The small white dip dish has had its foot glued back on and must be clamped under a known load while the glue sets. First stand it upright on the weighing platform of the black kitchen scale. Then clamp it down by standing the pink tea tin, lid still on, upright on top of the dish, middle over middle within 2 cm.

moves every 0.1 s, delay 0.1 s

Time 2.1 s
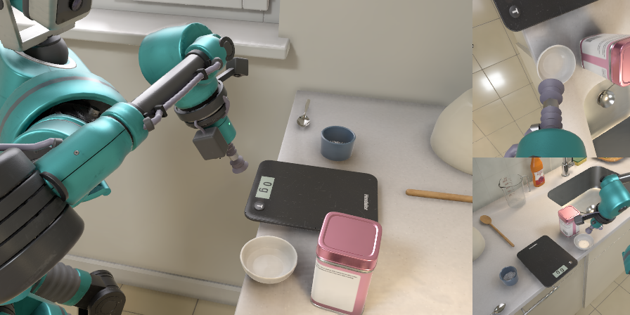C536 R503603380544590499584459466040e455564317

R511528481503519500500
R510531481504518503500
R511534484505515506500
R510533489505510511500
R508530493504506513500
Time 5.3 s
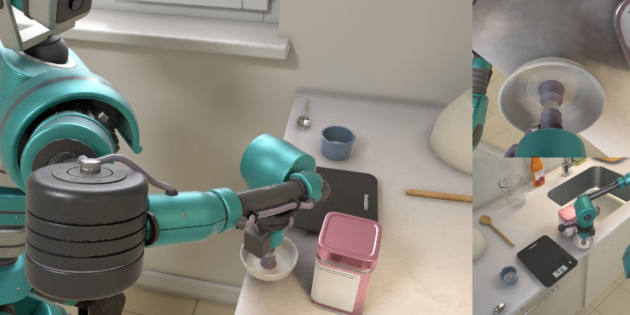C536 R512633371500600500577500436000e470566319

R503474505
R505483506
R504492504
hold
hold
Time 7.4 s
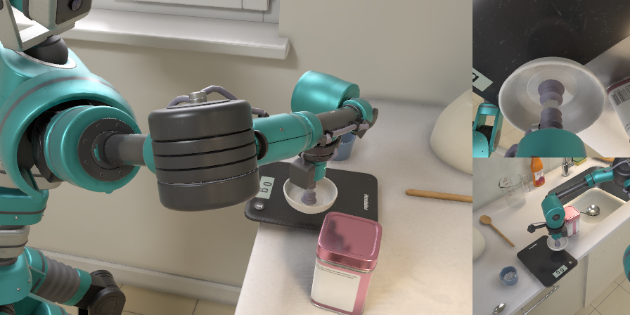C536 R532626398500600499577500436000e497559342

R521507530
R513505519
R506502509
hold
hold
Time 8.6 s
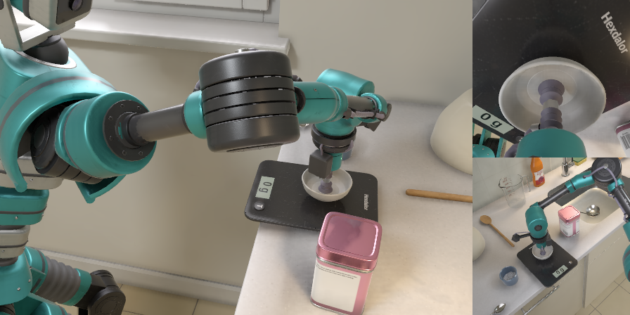C536 R538632408500600500577500436000e504559353

R500504500
R500502500
hold
hold
R500501500500500500530
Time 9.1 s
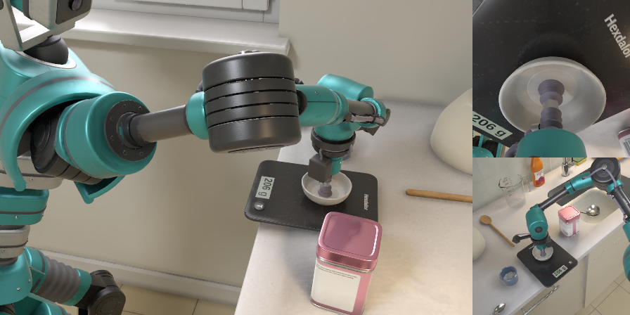C536 R539633408500600500577500436000e504559354

hold
R500500500
hold
hold
hold
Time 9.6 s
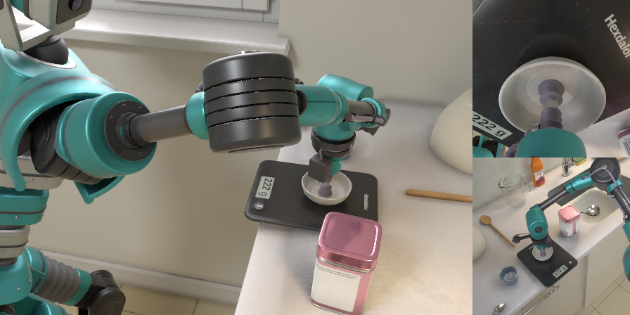C536 R539633408500600500577500436040e504559354

hold
hold
R500495500500501499500
R500487499500503498500
R499475496501507496500
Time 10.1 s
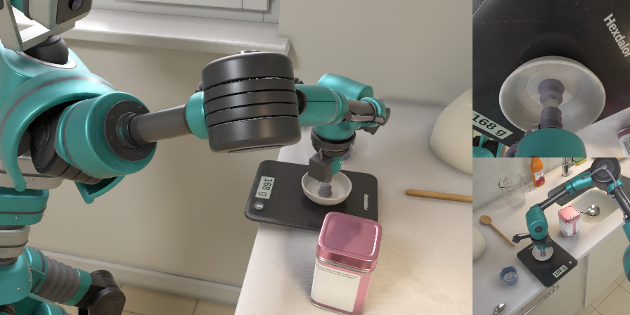C536 R539631408501600500576499435040e503558353

R499467493501510493500
R498467486500512491500
R498471480500514490500
R497474477501515489500
R497476476501514489500
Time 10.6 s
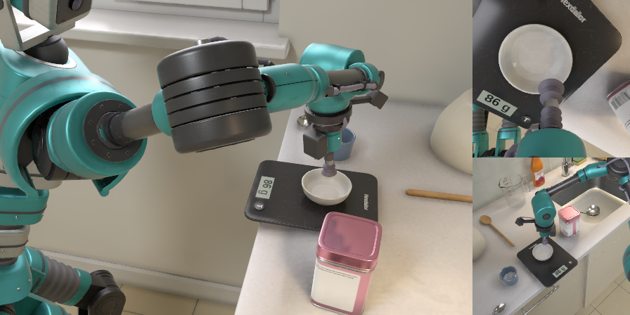C536 R538615400517599500559490420040e491552342

R496476474501514490500
R496476473501515490500
R496476470500515489500
R496476467500514489500
R495477462500513491500
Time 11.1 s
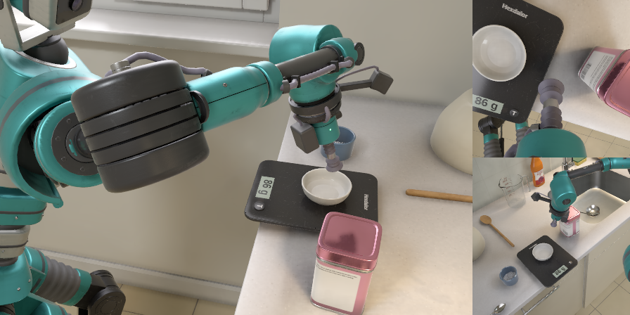C536 R536602385537593495532482407040e476553330

R495481456500512493500
R496491454501509498500
R498503457501506505500
R501513471502503511500
R504518486503501514500
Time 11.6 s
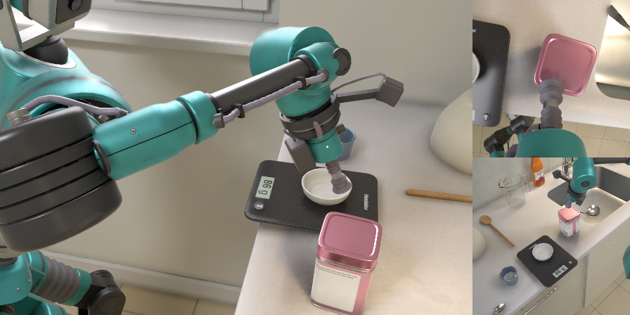C536 R534597363538592491515484402040e464558321

R504516495502500511500
R502510499501500507500
R501504500
R501501500500500501500
hold
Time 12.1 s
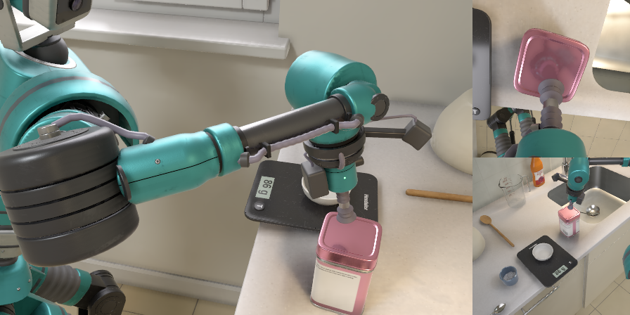C536 R535603360524597494517490402040e468560322

hold
R501502500501500502500
R502504500502500506500
R503507500502500511500
R504509499503500514500
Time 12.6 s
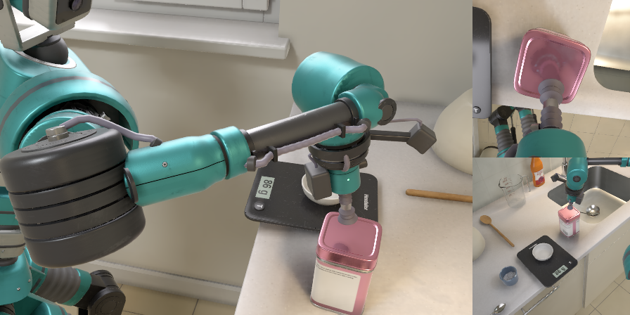C536 R536604360518598496518493402040e472561322

R504512499503500513500
R503514500503500509460
R501513500502500505500
R500510500500500502500
R500505500
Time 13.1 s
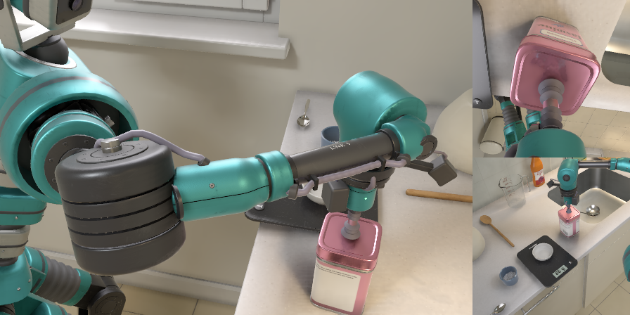C536 R537611360500600500518500402000e478565323

hold
hold
R500498500
R500492500
R500481500
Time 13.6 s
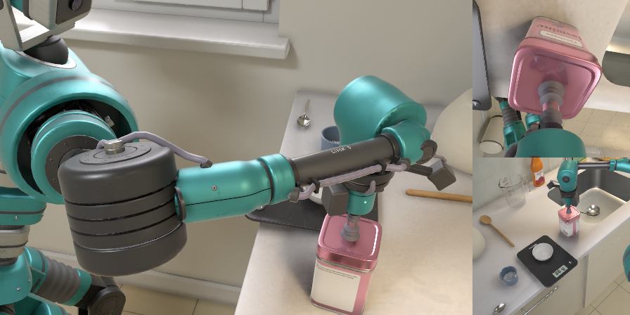C536 R537611360500600500518500402000e478565324

R500471501
R500465507
R501465514
R501475515
R500487512
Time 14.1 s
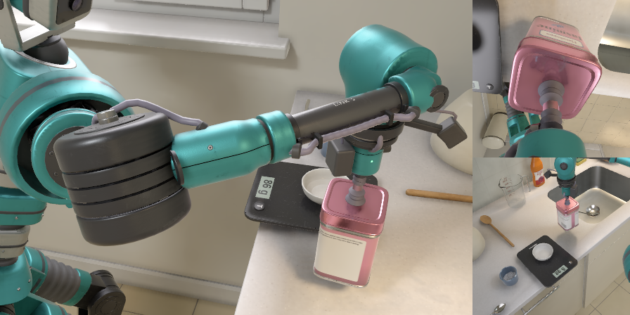C536 R537595364500600500518500402000e478557328

R500494506
hold
hold
hold
R500499507
R500498517
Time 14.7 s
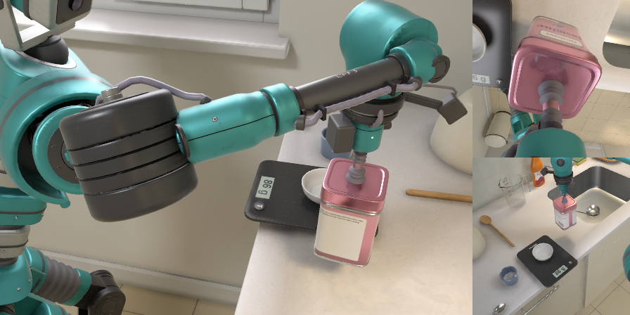C536 R538592367500600500518500402000e479556330

R501497531
R502497543
R502498550
R502500553
R502502552
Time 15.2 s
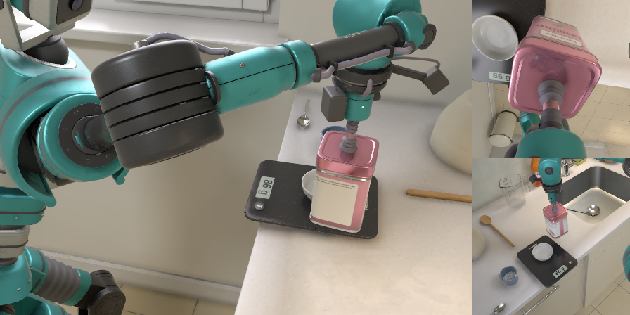C536 R538592388499600499518499402000e487547343

R502504547
R501504535
R500503521
R500501510
hold
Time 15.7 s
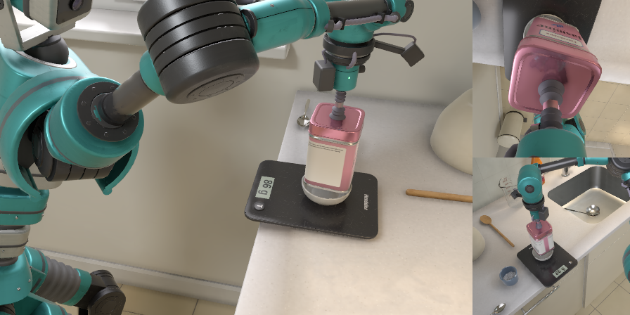C536 R539594407500600500518500402000e492543355

hold
hold
hold
R500504500
R500509500
R499509500
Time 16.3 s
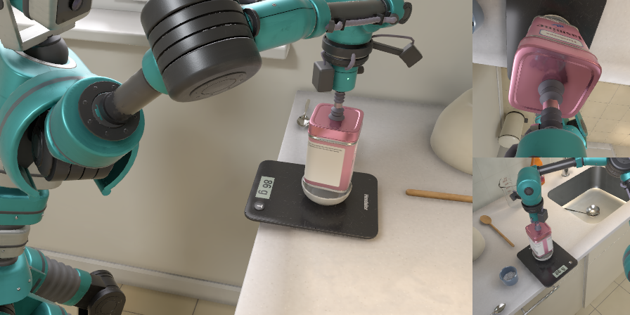C536 R539596408500600500518500402000e492543355

R499507500
R500505500
R500504500
hold
hold
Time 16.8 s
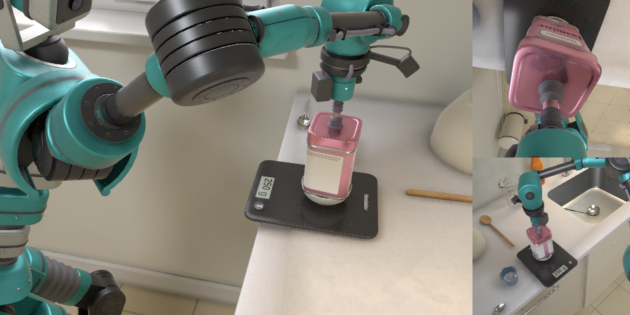C536 R539599408500600500518500402000e493544355

R500501500
hold
R500502500500500500530
hold
hold
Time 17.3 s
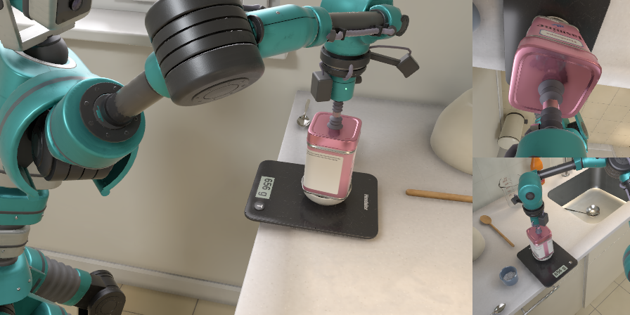C536 R539599408500600500518500402000e493544355

hold
hold
hold
R500499500
R500495500
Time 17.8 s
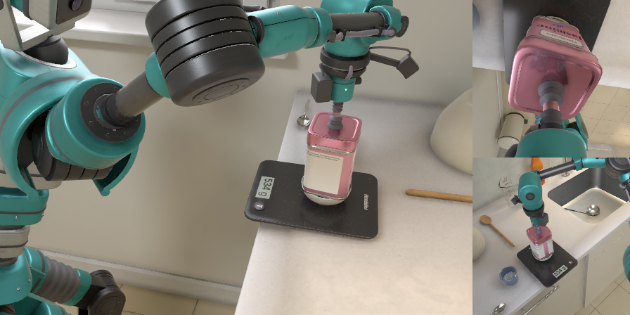C536 R539599408500600500518500402040e493544355

R499489500500500499500
R498479500501500496500
R497470500502500492500e489496491
R496470499503500488500e488500484
R495473498504500484500e485500482
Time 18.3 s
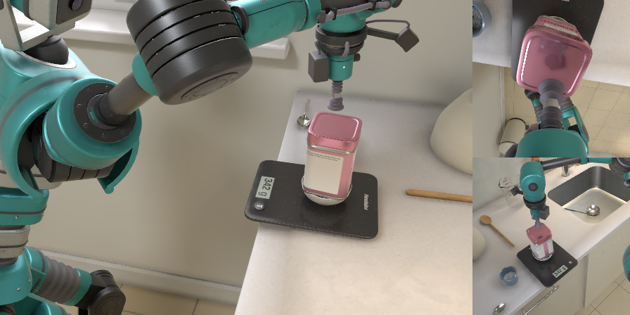C536 R537587407511599503518501402040e488542351

R495474498504500483500
R494475498504500483500
R495477499504500484500
R495480499503500486500
R496485499502500490500
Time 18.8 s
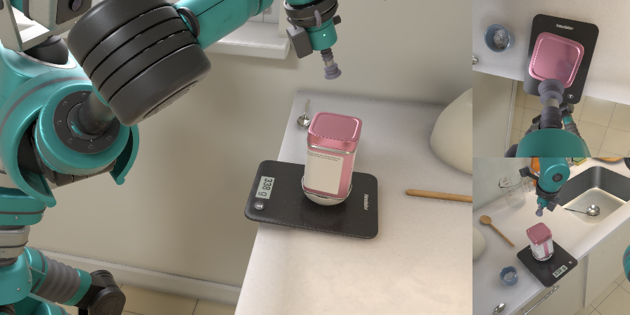C536 R534574406541591510519503402040e479541342

R498490499501500493500
hold
R500499500
hold
hold
